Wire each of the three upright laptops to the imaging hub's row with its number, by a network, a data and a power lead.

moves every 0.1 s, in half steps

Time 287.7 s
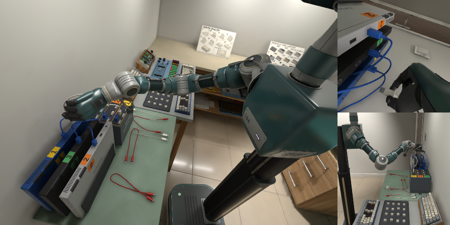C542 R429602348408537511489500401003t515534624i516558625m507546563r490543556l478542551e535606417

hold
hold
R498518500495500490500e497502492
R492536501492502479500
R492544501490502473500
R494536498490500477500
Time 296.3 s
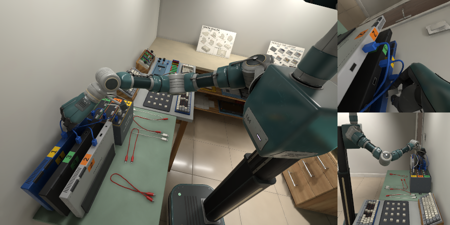C542 R428620348448585505471488405000t506540621i516560627m507545563r490543556l478542551e526600410

R502506504504490498500
R502504502506494496500i507461480
hold
hold
hold
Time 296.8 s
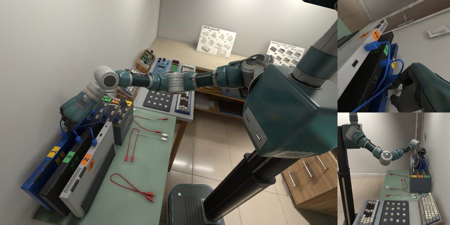C542 R428619348449586503476489404000t507540622i516561627m507545563r490543556l478542551e525599410

R504506504492508501500t512529486i508460478
R506508504484516503500t512530486i508459478
R506508504482520505500i508459477
R506508502484520503500
R506512502490518501500t513530485i508458477
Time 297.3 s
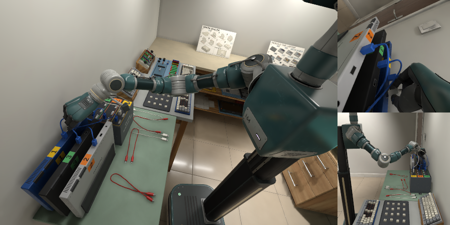C542 R429620348447585500465477409000t505541621i516560627m507545563r490543556l478542551e530604411

R504518502494516500500
R500522504494508502500
R497524508492502503500
R499524512486496503500
R501524512486494501500
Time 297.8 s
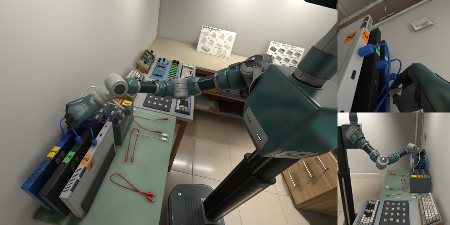C542 R429620348443582495461468414000t503544620i516561627m507545563r490543556l478542551e533607412

R505526510496502498500t515527487
R504524504510512495500
R502522498517516493500
R498520498517514491500
R496520504505502494500
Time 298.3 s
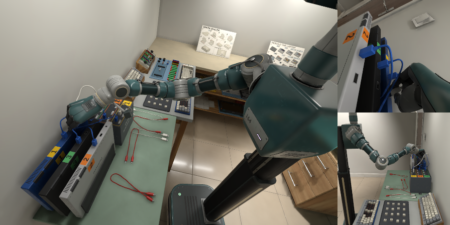C542 R430621348445583502454472416000t501546619i517561627m507545563r490543556l478542551e533608410

R497520510496490498500
R499514508496486500500
R500508506504488498500
R500506504
hold
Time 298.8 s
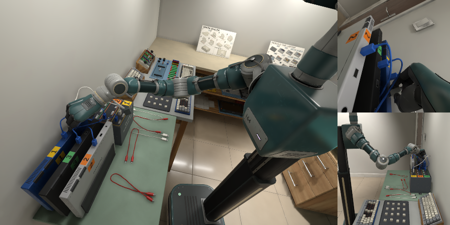C542 R429621348445583496461471413000t502546619i517561627m507545563r490543556l478542551e532607412

hold
hold
hold
hold
R502508504490508501500t517526487i508456475
R502508504478518504500
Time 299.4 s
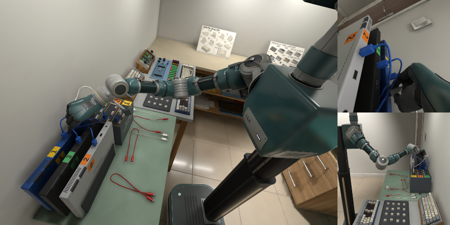C542 R429621348444583494458466416000t501546619i517561627m507545563r490543556l478542551e533607412

R504508504472524506500
R504508504474524506500
R504512504484520503500
R502516504494516500500
R498520506496508500500
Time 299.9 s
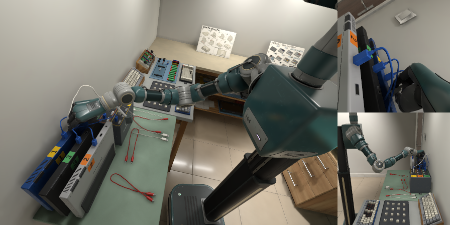C542 R430622348439579491447451431000t499548618i517560627m507545562r490543556l478542551e540616408

R495524510492500503500
R495526514484494503500
R499526516484492503500
R503526512496502500500
R502524504511514493500
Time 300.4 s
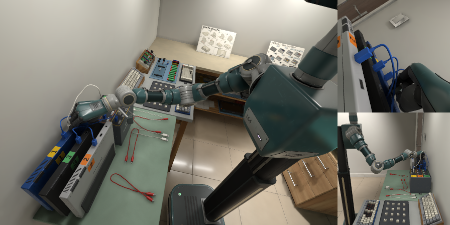C542 R430623348436575484450443435000t499552616i518560627m507546562r490543556l478542551e543617411

R500522500521520488500
R496520500521520488500
R495522508508504495500
R493524515494488500500
R497516516494484498500
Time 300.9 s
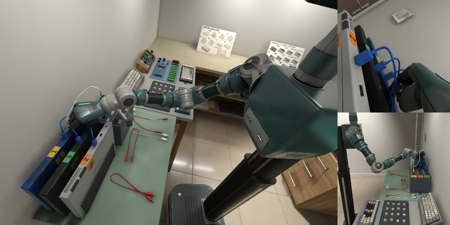C542 R430623348437577489447447434000t498551616i517559627m507546562r490543556l478542551e542619407

R501508512502488496500
hold
hold
hold
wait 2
R500500502514490495500t519515495i505464481
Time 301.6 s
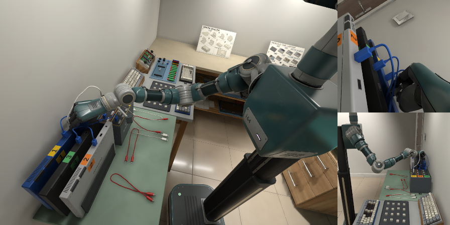C542 R430623349438577487449448431000t498551616i517559627m507546562r490543556l478542551e541616410

R498494498525480492500t518510498i504469486
R496494500531474491500t518507500i503472489
R498494500532474493500t518507500i503475490
R498494500532474493500t517508500i502476491
R496496500531474491500t516509499i503477491
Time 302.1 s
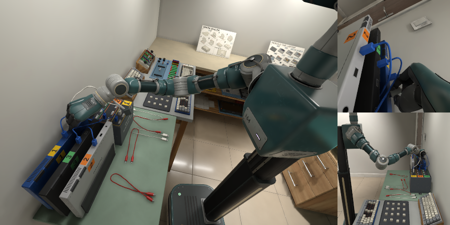C542 R429621349444583496462470412000t501542621i517558627m507546562r490543556l478542551e532605414

R496496498529474492500t515510498i502479492
R498498498529474492500t512510498
R498498496529474492500i499480493
R498496498528476494500
R498496498518484497500t510513497
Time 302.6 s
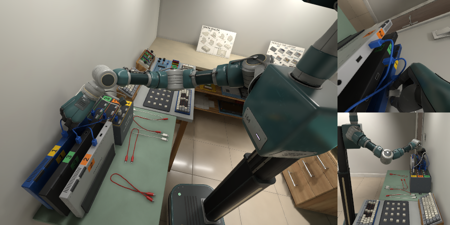C542 R428620349450586506482497402001t507536624i515559627m507546562r490543556l478542551e523595411

hold
hold
Ri503481494
hold
hold
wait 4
